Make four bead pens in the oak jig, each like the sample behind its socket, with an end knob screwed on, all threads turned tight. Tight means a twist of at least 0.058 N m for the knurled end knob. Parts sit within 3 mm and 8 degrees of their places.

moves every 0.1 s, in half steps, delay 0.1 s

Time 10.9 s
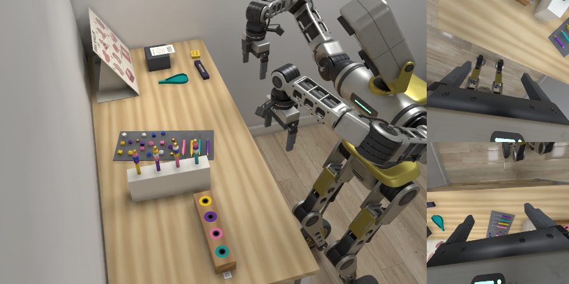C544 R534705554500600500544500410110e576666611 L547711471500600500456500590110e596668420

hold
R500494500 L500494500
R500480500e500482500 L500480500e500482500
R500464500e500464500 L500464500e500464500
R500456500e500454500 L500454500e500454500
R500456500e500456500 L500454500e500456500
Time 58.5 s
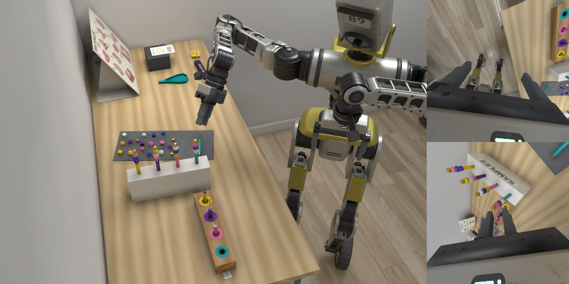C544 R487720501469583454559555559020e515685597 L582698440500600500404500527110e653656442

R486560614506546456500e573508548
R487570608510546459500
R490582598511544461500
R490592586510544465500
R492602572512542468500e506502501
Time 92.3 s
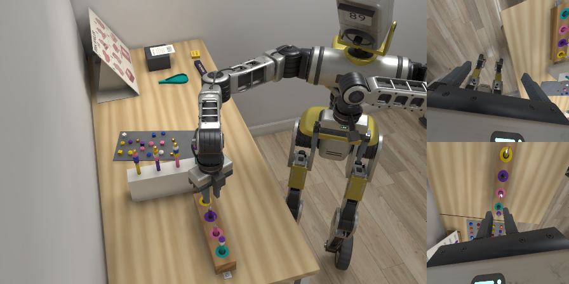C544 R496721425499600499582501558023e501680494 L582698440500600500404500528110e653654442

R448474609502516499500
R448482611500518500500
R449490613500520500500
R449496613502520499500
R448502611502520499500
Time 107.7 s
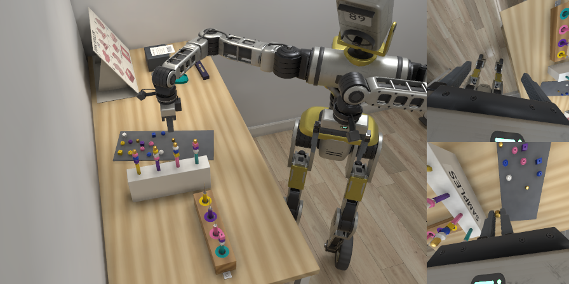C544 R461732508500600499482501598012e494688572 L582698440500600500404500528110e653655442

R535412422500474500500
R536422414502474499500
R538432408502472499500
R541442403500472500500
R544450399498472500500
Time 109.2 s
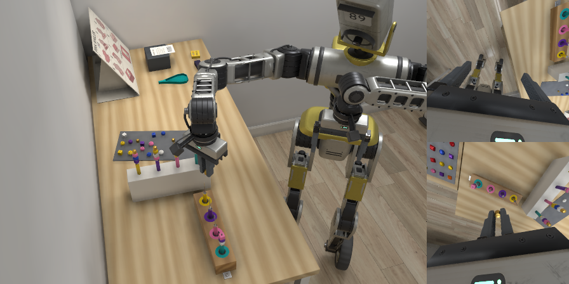C544 R496708426500600500419500559012e501673495 L582698440500600500404500528110e653655442

R537572412500480500500
R530590425500480500500
R521596445498482500500
R509588469498488501500
R503570486498492501500
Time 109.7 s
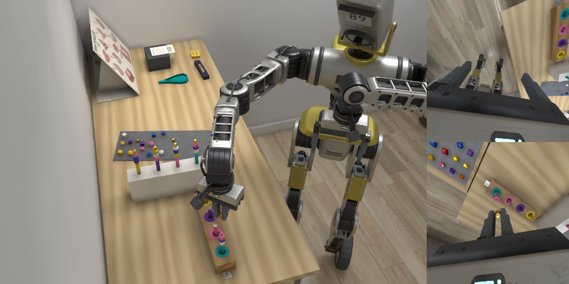C544 R504730408500600500410500544012e515682479 L582698440500600500404500528110e653655442

R499548496
R500528498500498500500
hold
hold
R500500502
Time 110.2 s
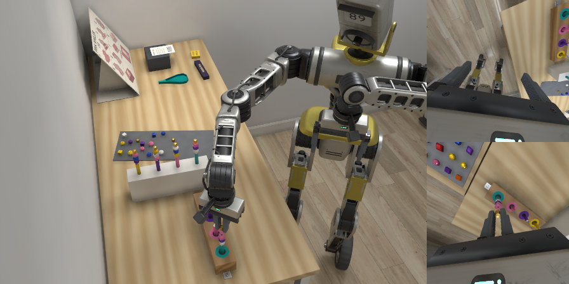C544 R504737407500600500409500542012e515686479 L582698440500600500404500528110e653655442

hold
hold
R500514502
R500526502
R500528502
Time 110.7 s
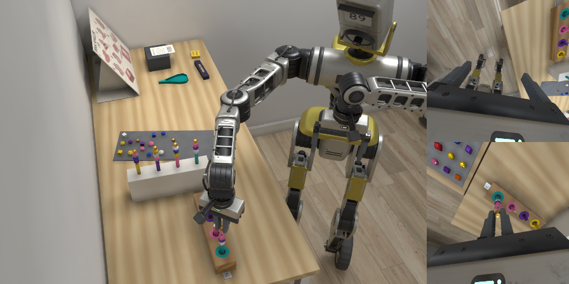C544 R504739408500600500409500542012e515686479 L582698440500600500404500528110e653655442

R498522501
R498518501
R500512500
R500508498
R501506496
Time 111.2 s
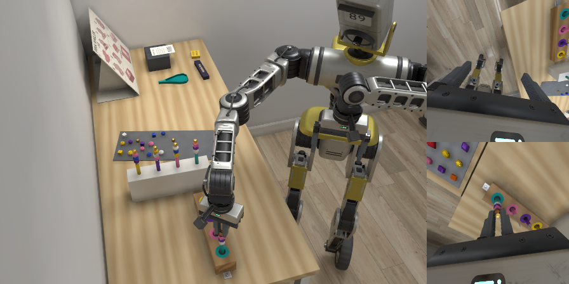C544 R504744408500600500409500542012e514689480 L582698440500600500404500528110e653655442

hold
hold
hold
R500502500500548500500
R500502500500596500500
R498502500500616500500e500500500
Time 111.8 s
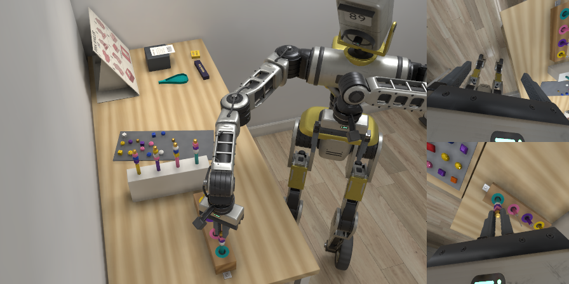C544 R504745408500600500416500555012e515690479 L582698440500600500404500528110e653655442

R498502500500618500500
R500502500500618500500
R500502500500616500500e498498500
R500502500500616500500
R500502500500618500500
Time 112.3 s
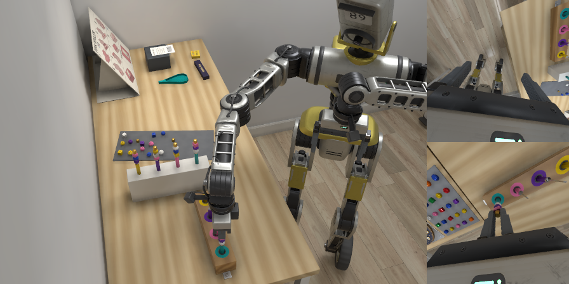C544 R504745408500600499509501600012e515690479 L582698440500600500404500527110e653655442

R498502500500618500500
R498502500500616500500
R500502500500616500500e500498498
R500502500500618500500
R500502500500618500500
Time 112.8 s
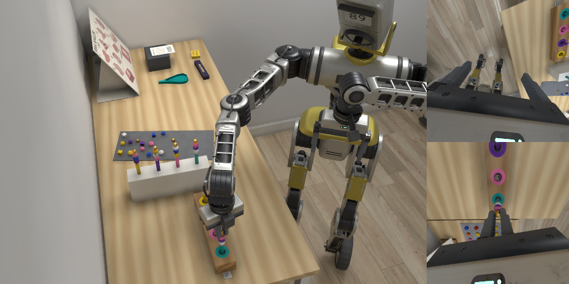C544 R504745408500600500593501538012e515690479 L582698440500600500404500528110e653654442

R500502500500616500500
R500502500500616500500e500500498
R500502500500618500500
R500502500500618500500
R500502500500616500500
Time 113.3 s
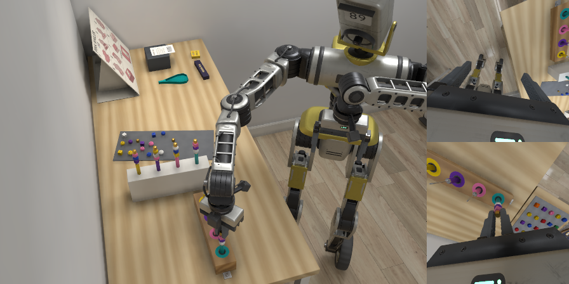C544 R504745408500600500576500435012e515690479 L582698440500600500404500528110e653654442

R500502500500616500500e500498498
R500502500500618500500
R500502500500618500500
R500502500500616500500
R500502500500616500500e499498498
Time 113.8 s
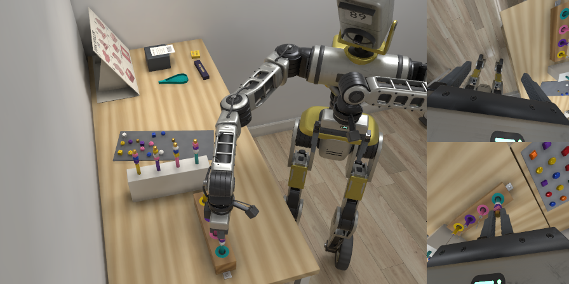C544 R504745408500600500466500406012e515691479 L582698440500600500404500528110e653654441

R500502500500618500500
R500502500500618500500
R500502500500608500500
R500502498500568500500
R498502500500526500500
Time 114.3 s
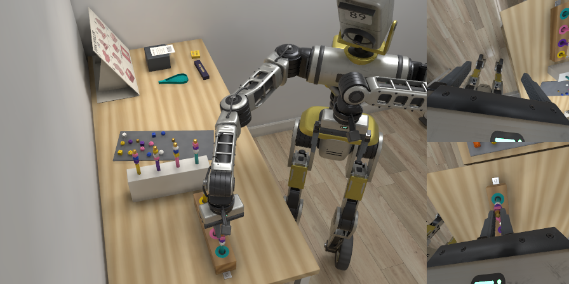C544 R504745408500600500402500480012e515691479 L582698440500600500404500528110e653654441

hold
hold
R500502500500498500510
R500502500500500500507
R500502498500500500500
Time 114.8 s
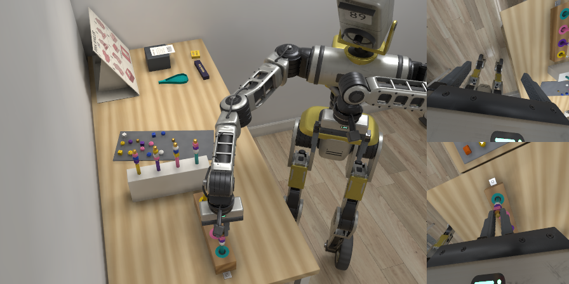C544 R504745408500600500401500485012e515691479 L582698440500600500404500528110e653654441

hold
hold
hold
R500500500500492500500
R500498500500452500500
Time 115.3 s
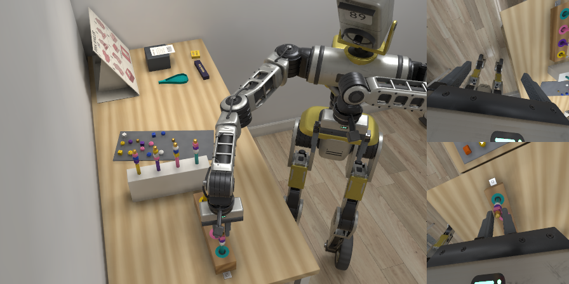C544 R504745407501600500401500484019e515691479 L582698440500600500404500528110e653654441

R500498500500410500500
R500500500500392500500
R500500500500388500500
R500500500500388500500
R500500500500388500500e500494500
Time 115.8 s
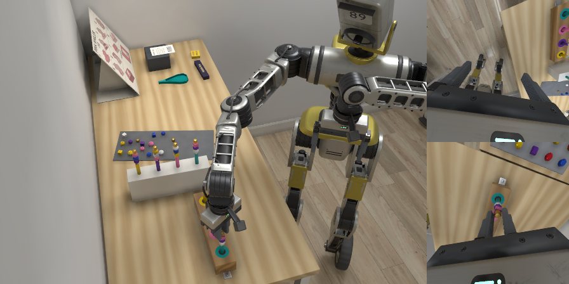C544 R504745408500600500448501415019e516691479 L582698440500600500404500528110e653654441

R500500500500386500500
R498498500500386500500
R500500500500388500500
R500502500500388500500
R500500500500386500500
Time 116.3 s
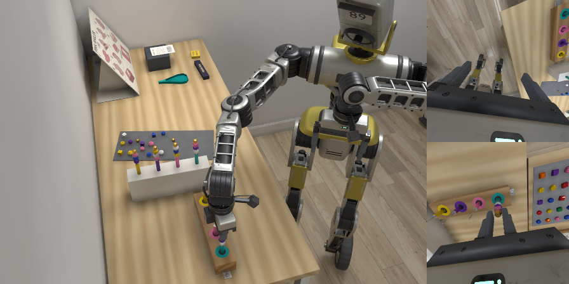C544 R504745407500600500539501408019e516691479 L582698440500600500404500528110e653654441

R500500500500386500500e498494500
R500500500500388500500
R500500500500388500500
R500500500500386500500
R500500500500386500500
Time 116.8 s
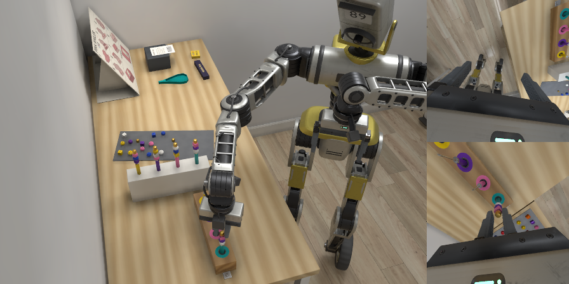C544 R504745407499600500599501488019e515690479 L582698440500600500404500528110e653654441

R500500500500386500500
R500500500500388500500e498492500
R500500500500388500500
R500500500500388500500
R500500500500386500500
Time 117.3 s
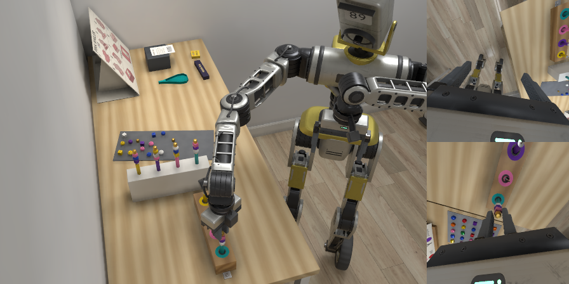C544 R504745407500600500559500581019e515690479 L582698440500600500404500527110e653654441

R500500500500386500500
R500500500500386500500
R500500500500388500500
R500500500500388500500e500492500
R500500500500394500500
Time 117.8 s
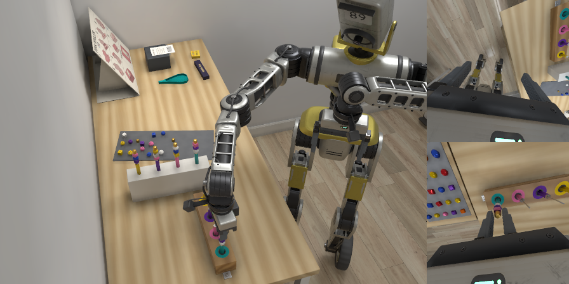C544 R504745408500600500458500591019e515690479 L582698440500600500404500528110e653654441

R500498500498434500500
R500500500500476500500
R498502500500496500500
hold
R500500500500500500489
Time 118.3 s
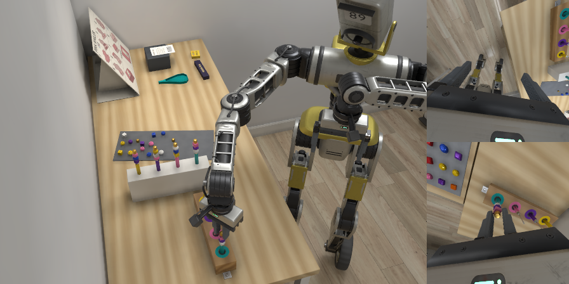C544 R504745407500600500419500559019e515689479 L582698440500600500404500528110e653654441

hold
hold
hold
R500500500500508500500
R500500500500548500496
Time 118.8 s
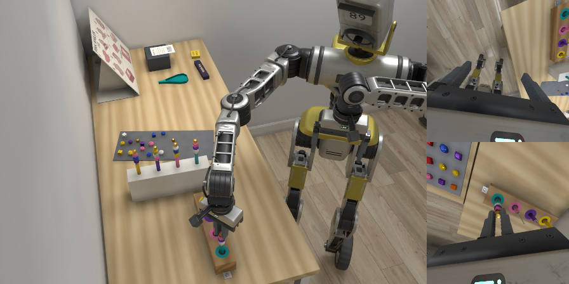C544 R504745407500600500419500559012e515689479 L582698440500600500404500528110e653654441

R500500500500590500500
R500500500500610500500
R500500500500612500500
R500500500500612500500e498494501
R500500500500614500500
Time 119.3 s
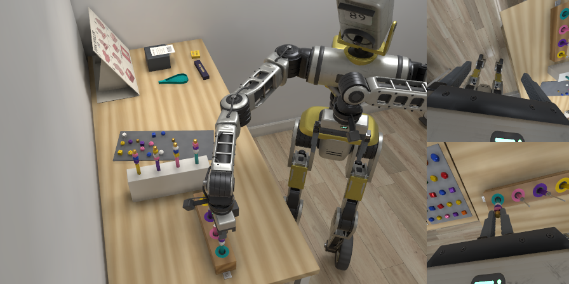C544 R504745408500600500493500600012e515690479 L582698440500600500404500528110e653654441

R500500500500614500500
R500500500500614500500
R500500500500614500500
R500500500500612500500
R500500500500612500500
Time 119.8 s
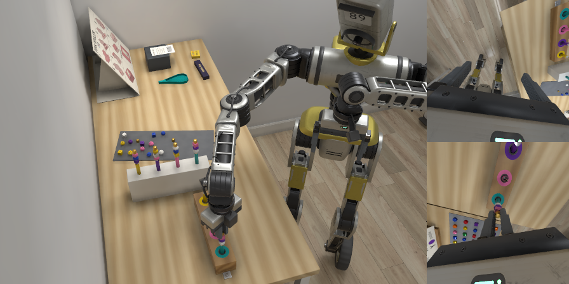C544 R504745408500600500584500555012e515690479 L582698440500600500404500528110e653654442

R500500500500614500500
R498500500500614500500e501492496
R498500500500614500500
R500500500500614500500
R500500500502612500500
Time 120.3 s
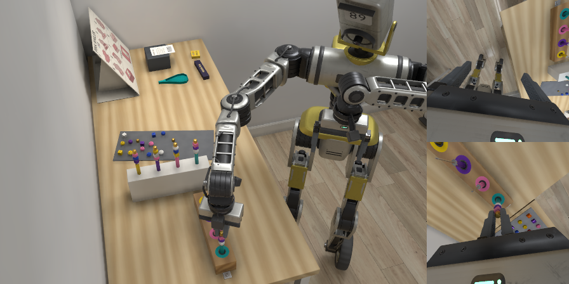C544 R504745408500600500589500454012e515690479 L582698440500600500404500528110e653654441

R500500500502612500500
R500500500500614500500
R500500500500614500500
R500500500500614500500
R500500500500614500500e498498501
